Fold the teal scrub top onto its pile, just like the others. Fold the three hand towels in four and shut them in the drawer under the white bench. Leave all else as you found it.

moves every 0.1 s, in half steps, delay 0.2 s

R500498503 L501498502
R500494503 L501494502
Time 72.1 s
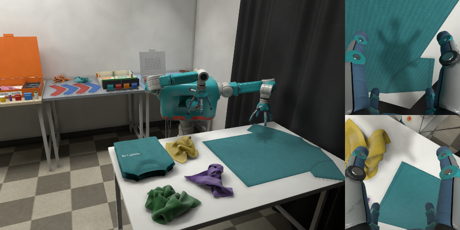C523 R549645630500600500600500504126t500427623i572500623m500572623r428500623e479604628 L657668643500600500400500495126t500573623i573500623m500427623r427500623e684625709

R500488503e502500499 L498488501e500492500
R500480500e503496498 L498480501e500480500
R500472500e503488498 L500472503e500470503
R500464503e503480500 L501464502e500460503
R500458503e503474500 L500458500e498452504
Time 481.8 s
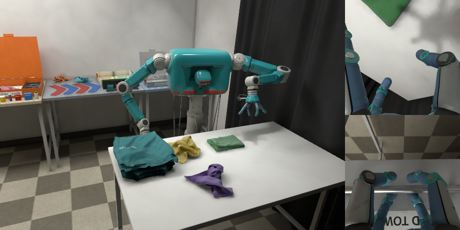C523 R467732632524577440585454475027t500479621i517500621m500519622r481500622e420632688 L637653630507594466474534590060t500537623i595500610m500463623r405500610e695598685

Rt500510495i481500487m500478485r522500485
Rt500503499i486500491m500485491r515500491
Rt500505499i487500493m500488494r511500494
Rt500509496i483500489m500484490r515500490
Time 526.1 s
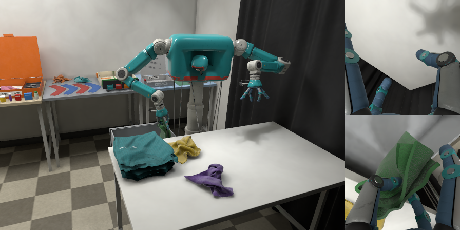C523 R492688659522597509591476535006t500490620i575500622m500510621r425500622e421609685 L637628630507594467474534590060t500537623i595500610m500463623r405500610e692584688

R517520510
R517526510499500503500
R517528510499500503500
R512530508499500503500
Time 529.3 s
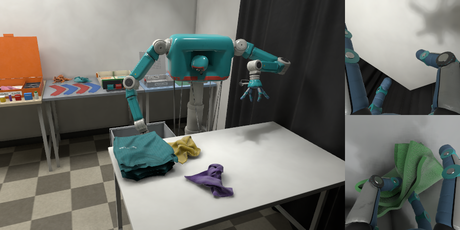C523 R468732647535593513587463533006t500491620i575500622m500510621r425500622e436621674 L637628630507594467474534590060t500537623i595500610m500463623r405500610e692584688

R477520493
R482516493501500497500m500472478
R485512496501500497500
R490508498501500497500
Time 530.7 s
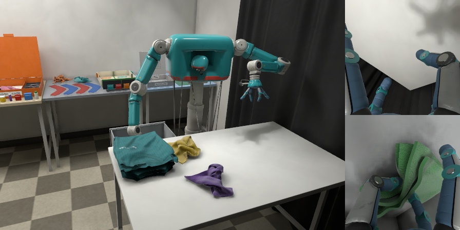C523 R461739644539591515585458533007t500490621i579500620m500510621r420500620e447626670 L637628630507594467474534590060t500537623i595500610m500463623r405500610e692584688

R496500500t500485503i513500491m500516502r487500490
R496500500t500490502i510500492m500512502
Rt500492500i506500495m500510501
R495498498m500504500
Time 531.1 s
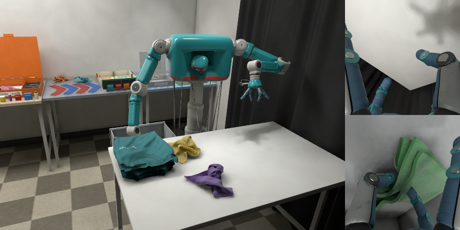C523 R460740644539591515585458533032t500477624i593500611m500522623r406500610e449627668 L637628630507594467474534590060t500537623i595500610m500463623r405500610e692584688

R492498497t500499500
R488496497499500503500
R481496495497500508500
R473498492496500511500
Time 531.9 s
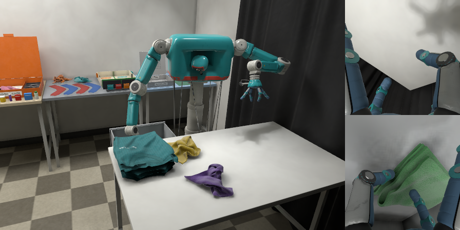C523 R452740641530595512588468534038t500474624i596500608m500526623r404500608e446625668 L637628630507594467474534590060t500537623i595500610m500463623r405500610e692584688

R470482496496504515500
R477472501496508515500
R483464507497508512500
R489460509497508508500
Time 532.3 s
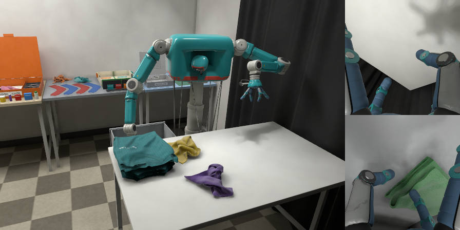C523 R445736640520598508592479533038t500474624i596500608m500526623r404500608e437621671 L637628630507594467474534590060t500537623i595500610m500463623r405500610e692584688

R493460509499508507500
R496458511499508507500t500496499m500504500e459460505
R497458512499508507500t500494499m500506500
R496460515500508504500t500495500
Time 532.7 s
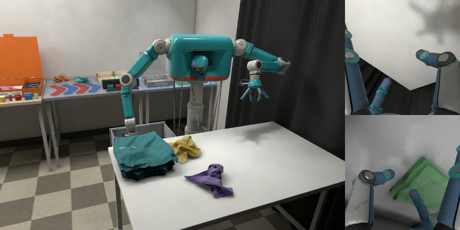C523 R443727642513599505595486528041t500473623i596500608m500527623r404500608e427612673 L637628630507594467474534590060t500537623i595500610m500463623r405500610e692584688

R496462517500508504500
R496460515500508504500
R498460516499508503500
R497460514499508503500
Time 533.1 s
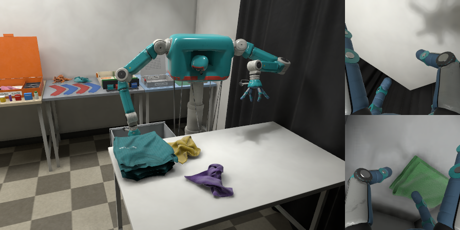C523 R442719645509599504597490522050t500469623i596500608m500531623r404500608e420605676 L637628630507594467474534590060t500537623i595500610m500463623r405500610e692584689

R499462513500508504500
R500460511500508504500t500496500m500504500
R501458508499508503500t500495500m500505500
R504458505499508503500
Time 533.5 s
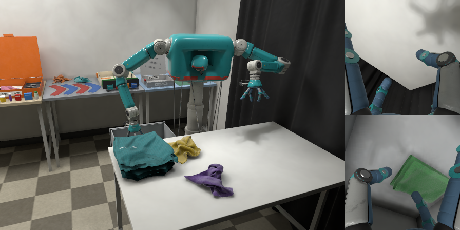C523 R442712647507600503598493517051t500468623i596500608m500532623r404500608e415599680 L637628630507594467474534590060t500537623i595500610m500463623r405500610e692584689

R506460504501508502500
R508460503501508502500
R510458502499508503500
R510458502499508503500
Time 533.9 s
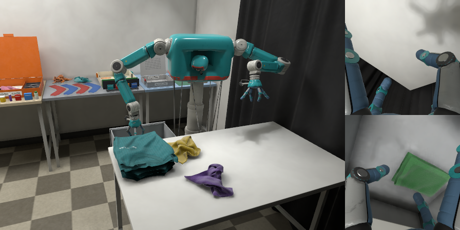C523 R443702648505600502599495511059t500464623i596500608m500536623r404500608e412593681 L637628630507594467474534590060t500537623i595500610m500463623r405500610e692584689

R510460502500508500500
R512460502500508500500
R512464502501506502500
R511470500501506502500
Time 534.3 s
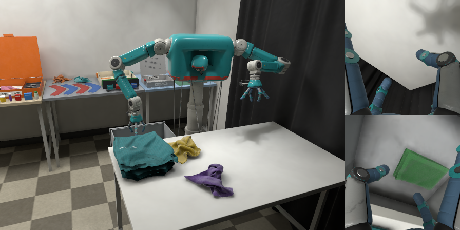C523 R445695648504600501600496505059t500464623i596500608m500536623r404500608e409588683 L637628630507594467474534590060t500537623i595500610m500463623r405500610e692584689

R508476499
R504482500500502500500
R503490501
hold
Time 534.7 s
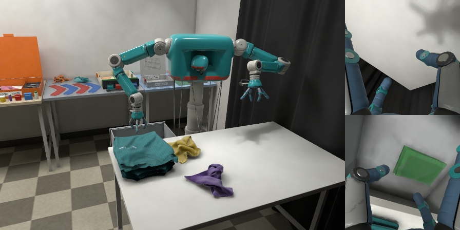C523 R447690648503600501600497502059t500464623i596500608m500536623r404500608e408585683 L637628630507594467474534590060t500537623i595500610m500463623r405500610e692584689

hold
R506496499500506500500t500501500
R512492497500512500500t500505499i499500501m500494499r501500501
R520488496500516500500t500502500i499500500m500498500r499500500
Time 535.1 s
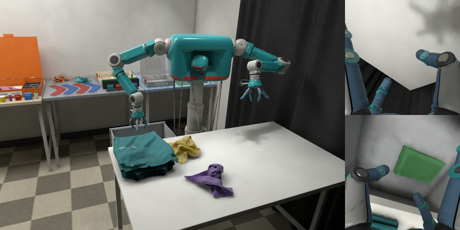C523 R448689648503600501600497499059t500464623i596500608m500536623r404500608e408586683 L637628630507594467474534590060t500537623i595500610m500463623r405500610e692584689

R527484497500522500500t500505499i499500501m500492499r501500501
R533480496501528502500t500499500i501500499m500501500r499500500
R536480493499532503500i501500499
R538480492501532502500m500503501
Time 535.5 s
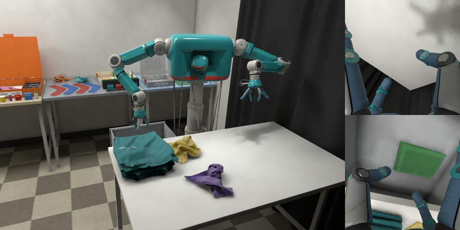C523 R454686647502600501598498482051t500467623i597500608m500532622r403500608e409588683 L637628630507594467474534590060t500537623i595500610m500463623r405500610e692584689

R537480490501532502500i501500499
R539482490500532500500i502500498
R539482490500534500500i502500498
R536482488501534502500i503500497
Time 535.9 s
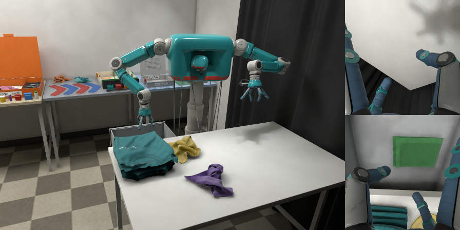C523 R461683645502600500592499461055t500466623i594500610m500534623r405500610e412593684 L637628630507594467474534590060t500537623i595500610m500463623r405500610e692584689

R536484487501532502500
R538486488501532502500
R538488488501532502500
R537490486498532501500
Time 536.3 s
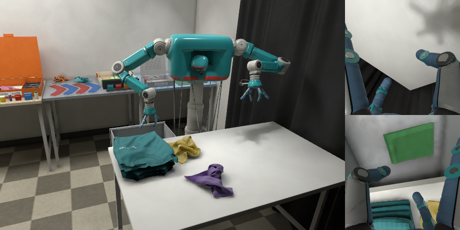C523 R470680642500600500578500437055t500466623i594500610m500534623r405500610e416601684 L637628630507594467474534590060t500537623i595500610m500463623r405500610e692584689

R536490487498532501500
R537490486500534500500
R537492486500534500500
R539492483498532501500
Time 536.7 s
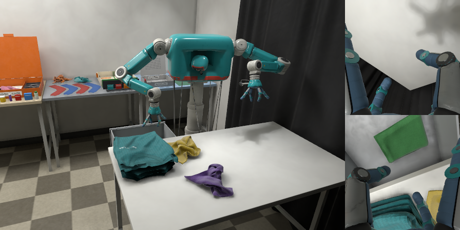C523 R477678639500600500562500422055t500466623i594500610m500534623r405500610e422609683 L637628630507594467474534590060t500537623i595500610m500463623r405500610e692584689

R539492483498532501500
R541492484499532498500
R540494482497532499500
R540494481498532501500
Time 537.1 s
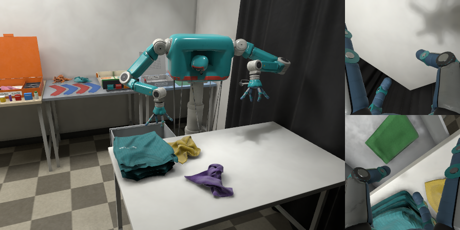C523 R487677635500600498539499408055t500466623i594500610m500534623r405500610e430617681 L637628630507594467474534590060t500537623i595500610m500463623r405500610e692584689

R537494480498532501500
R536494478499532498500
R533496477499534498500
R528496475498534501500
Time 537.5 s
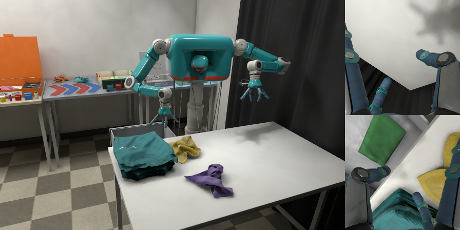C523 R494676631500600498518498402055t500466623i594500610m500534623r405500610e439624679 L637628630507594467474534590060t500537623i595500610m500463623r405500610e692584689

R527498471498532501500
R525510467497530499500
R522524466497530499500
R517534469497526499500
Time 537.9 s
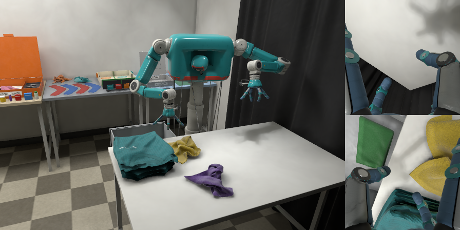C523 R500677625499600496494496400055t500466623i594500610m500534623r405500610e448628676 L637628630507594467474534590060t500537623i595500610m500463623r405500610e692584689

R513536475497520499500
R509528481497514499500
R507518486498510501500
R504508494
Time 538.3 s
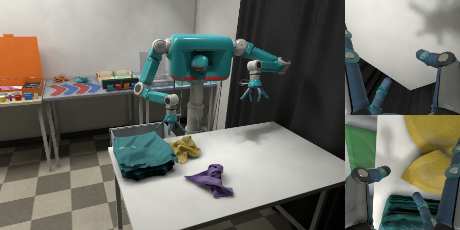C523 R503685619499600495478495403055t500466623i594500610m500534623r405500610e455631674 L637628630507594467474534590060t500537623i595500610m500463623r405500610e692584689

R500502500
hold
hold
R500508500
R500518500
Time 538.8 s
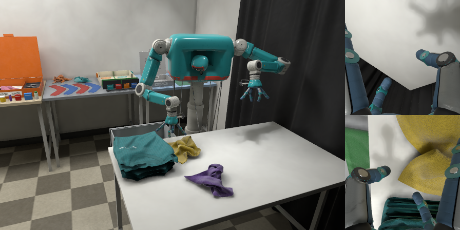C523 R503686618498600495476494403055t500466623i594500610m500534623r405500610e456631674 L637628630507594467474534590060t500537623i595500610m500463623r405500610e692584689

R501522502
R501524502
R501524502
R500522500
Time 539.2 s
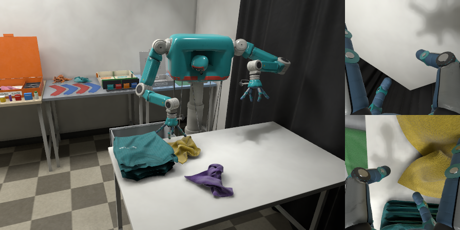C523 R503691618498600495476495403055t500466623i594500610m500534623r405500610e457631674 L637628630507594467474534590060t500537623i595500610m500463623r405500610e692584689

R498520501
R500518500
R501516502
R500514500i503500497
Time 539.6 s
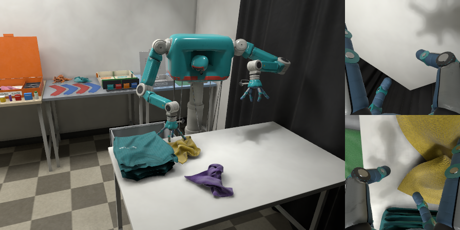C523 R503696618498600495476494403055t500466623i595500610m500534623r405500610e458632675 L637628630507594467474534590060t500537623i595500610m500463623r405500610e692584689

R498512501i503500497
R498510501i503500497
R501506502i503500497
R501504502
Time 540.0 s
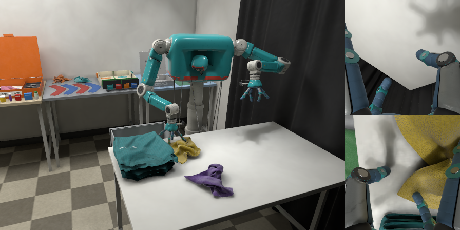C523 R503699618498600495476494403055t500466623i596500609m500534623r405500610e458632675 L637628630507594467474534590060t500537623i595500610m500463623r405500610e692584689

Ri502500498
hold
Rt500502501i499500500m500497500
Rt500504499i498500502m500492498r499500499
Rt500511497i496500504m500482495r502500501
Rt500518494i494500505m500474490r504500504
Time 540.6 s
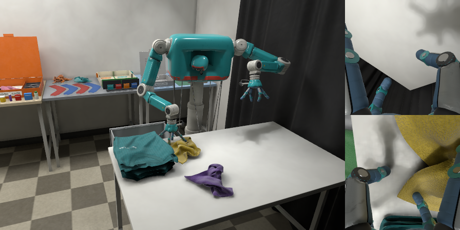C523 R503699618499600495476494403054t500466623i597500608m500534623r405500610e458632675 L637628630507594467474534590060t500537623i595500610m500463623r405500610e692584689

Rt500498501i500500499m500504501r497500497
Rt500495503i500500499m500507504r496500496
Ri501500499m500514506
Rm500504502
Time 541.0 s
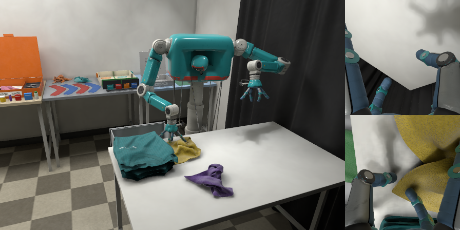C523 R503700618499600495476494403036t500473622i597500608m500523621r406500610e458632675 L637628630507594467474534590060t500537623i595500610m500463623r405500610e692584689

Rt500502500i499500502m500496499r500500501
Rt500506498i496500503m500489496r503500502
Rt500514495i495500504m500479491r504500504
Rt500519491i493500506m500473485r505500504
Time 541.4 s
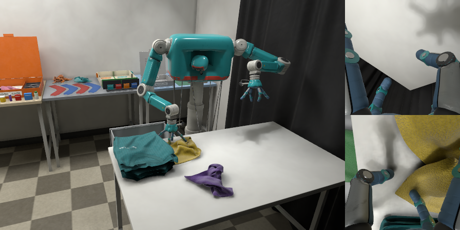C523 R503700618499600495476494403038t500473622i598500607m500524622r404500609e459632675 L637628630507594467474534590060t500537623i595500610m500463623r405500610e692584689

R500500500t500514493i492500506m500481490r505500504
Rt500493505i504500497m500513508r497500497
Rm500519512
Rt500492506m500517510
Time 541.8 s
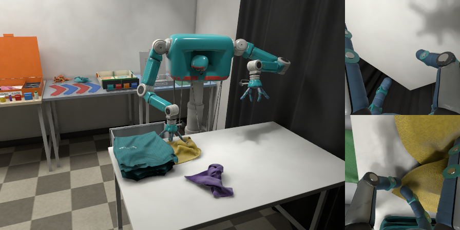C523 R503700618499600495476494403000t500491615i589500614m500501611r410500613e459632675 L637628630507594467474534590060t500537623i595500610m500463623r405500610e692584689

hold
Ri504500496m500505503
Rt500503500i502500498m500502503
Rt500501501i502500498m500502503
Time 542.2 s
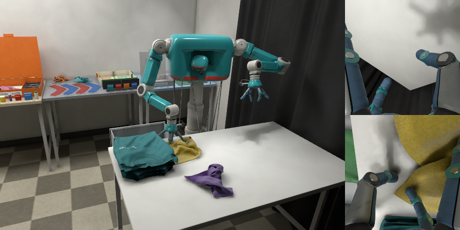C523 R503700618498600495476494403021t500483622i595500610m500517622r404500609e459632675 L637628630507594466474534590060t500537623i595500610m500463623r405500610e692584689

hold
hold
Rt500502500m500500501
Rt500504498i501500499m500495498r500500501
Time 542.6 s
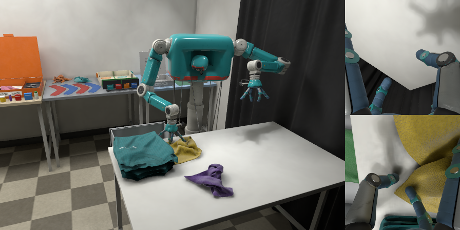C523 R503700618498600494476494403017t500485623i595500610m500515623r404500609e459632675 L637628630507594467474534590060t500537623i595500610m500463623r405500610e692584689

Rt500509496i499500501m500488494r502500502
Rt500512494i496500503m500482490r505500504
Rt500498502i502500498m500503502r499500500
Rt500497502i502500498m500503503r499500499
Rt500501500i498500501m500499501r502500502
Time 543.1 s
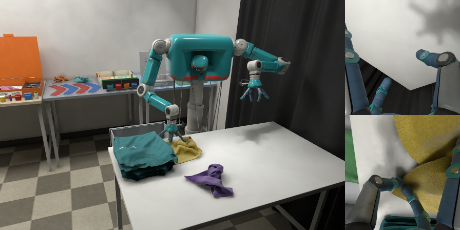C523 R503700618498600495476494403000t500493619i593500612m500504617r407500611e459632675 L637628630507594467474534590060t500537623i595500610m500463623r405500610e692584689

Rt500509495i495500504m500488493r505500504
Rt500511494i495500504m500485491
Rt500507496i495500504m500490494r505500504
Rt500496503i505500496m500506504r495500496
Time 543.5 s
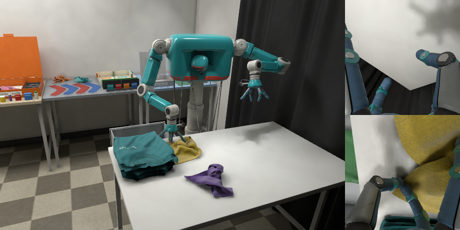C523 R503700618498600495476494403000t500494619i590500614m500502618r410500614e459632675 L637628630507594467474534590060t500537623i595500610m500463623r405500610e692584689

Rt500500501i503500498m500501501r497500498
Rt500505498i498500502m500494497r501500501
Rt500512493m500485490r505500503
Ri495500504m500486491r505500504
Rt500498501i505500495m500505503r495500495
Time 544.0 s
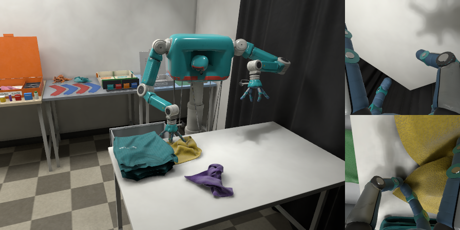C523 R503700618498600495476494403000t500494620i592500613m500503619r408500612e459632675 L637628630507594467474534590060t500537623i595500610m500463623r405500610e692584689

Rt500503499i505500496m500498500r496500497
Rt500508496i502500499m500492495r499500499
Rt500511493i498500502m500487491r503500502
Rt500517488i496500503m500478483r503500502
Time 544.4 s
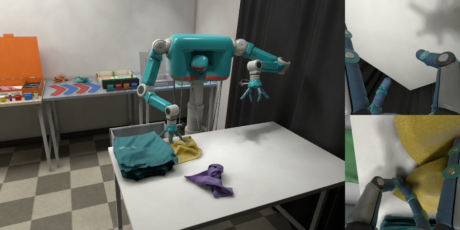C523 R503700618498600495476494403000t500494621i592500612m500503619r409500613e459632675 L637628630507594467474534590060t500537623i595500610m500463623r405500610e692584689

Rt500501502i505500496m500503504r493500494
hold
Rm500502504
Rt500504500m500499502
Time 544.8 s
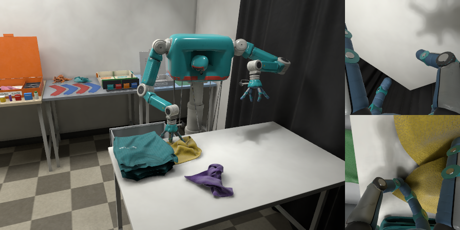C523 R503700618498600495476494403000t500494623i593500611m500504621r408500613e459632675 L637628630507594467474534590060t500537623i595500610m500463623r405500610e692584689

Rt500505500m500497504
Rt500506499m500496503
Rt500507498m500494501
Rt500516491i499500500m500483491r499500499
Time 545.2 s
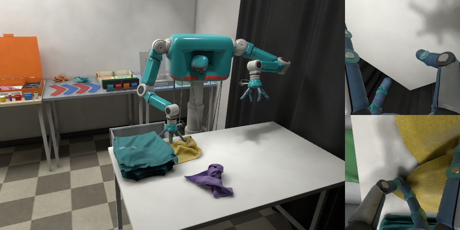C523 R503699618498600494476494403000t500492626i595500610m500501625r406500611e459632675 L637628630507594466474534590060t500537623i595500610m500463623r405500610e692584689

Rt500526482i497500502m500470478r502500501
R500498500t500531476i495500504m500463468r504500504
Ri495500504m500463468r505500504
Rt500530477i496500503r504500503
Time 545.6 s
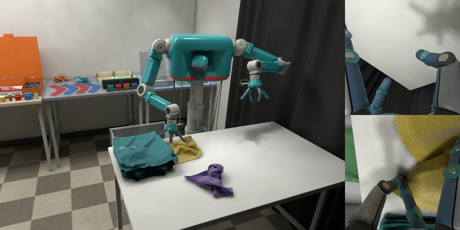C523 R503699618498600495476494403000t500493626i590500614m500500625r409500613e458632675 L637628630507594467474534590060t500537623i595500610m500463623r405500610e692584689

Rr504500503
Ri498500501
hold
Rr502500501
hold
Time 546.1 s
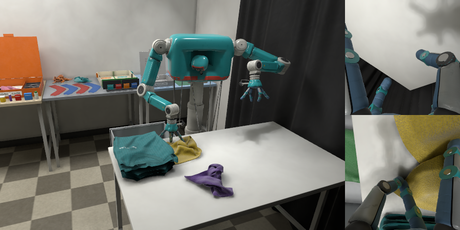C523 R503699618498600495476494403000t500493625i584500618m500500625r414500617e459632675 L637628630507594467474534590060t500537623i595500610m500463623r405500610e692584689

Ri503500498
Rr503500501
Rr504500502
Ri503500498r505500502
Rr505500503
Rr505500502
Rr504500502
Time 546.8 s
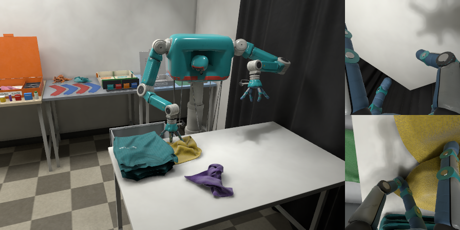C523 R503699618498600495476494403000t500493625i582500620m500500625r421500620e459632675 L637628630507594467474534590060t500537623i595500610m500463623r405500610e692584689

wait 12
R500496500t500528479i503500498
R500492500501502497500t500522484i504500498m500471477r497500498
R498488501500504496500t500501494i510500493m500493492r488500494
R498488501t500478499i508500494m500520499r488500493
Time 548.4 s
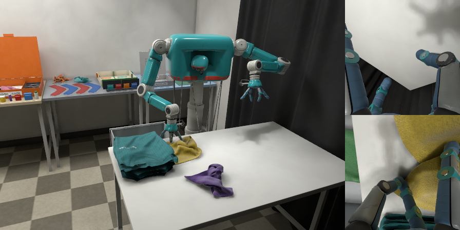C523 R504698618498600495476495403000t500493625i583500619m500500625r425500622e458632675 L637628630507594467474534590060t500537623i595500610m500463623r405500610e692584689

R500488500501502497500t500474499i510500492m500535500r486500491
R500488500502502495500t500480499i507500494m500534501r492500494
R499488498502504495500t500486499m500526500r492500494
R499488498r494500495
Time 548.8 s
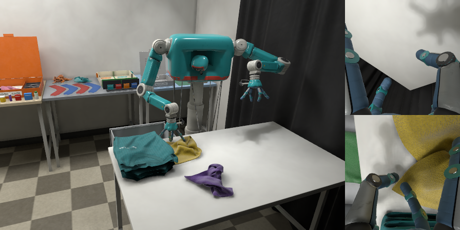C523 R504696618502600496474496404040t500470624i593500611m500523624r412500615e458632675 L637628630507594467474534590060t500537623i595500610m500463623r405500610e692584689

R500486500500504496500m500507499
R500488500502504495500r497500497
R499490498502504495500
R500490496
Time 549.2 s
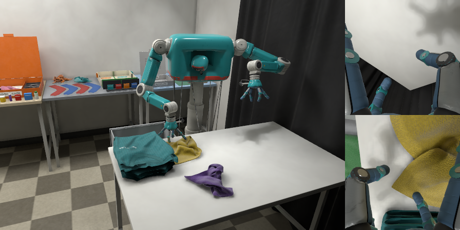C523 R503694617505600497471498404059t500463623i596500609m500536623r408500612e457632676 L637628630507594467474534590060t500537623i595500610m500463623r405500610e692584689

R499490494501502497500r495500495
R501492493
R499494492
R499496492r497500497
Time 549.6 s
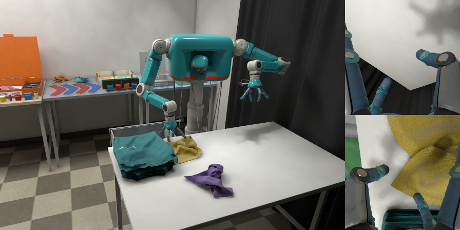C523 R504692616507600497469500405060t500463623i596500609m500537623r408500612e457632675 L637628630507594467474534590060t500537623i595500610m500463623r405500610e692584689

R499496492r497500497
R500496491
R500496491
R499496492
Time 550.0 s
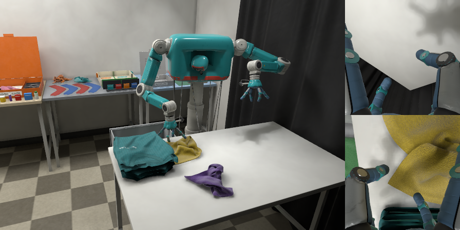C523 R503692614507600498469500405060t500463623i596500609m500537623r407500612e457631673 L637628630507594467474534590060t500537623i595500610m500463623r405500610e692584689

hold
R499498498
hold
hold
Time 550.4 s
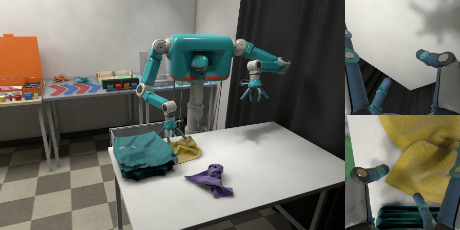C523 R503692613507600498469500405060t500463623i596500609m500537623r407500612e458631672 L637628630507594467474534590060t500537623i595500610m500463623r405500610e692584689

R496504502
R494510502
R494512502
R494510501
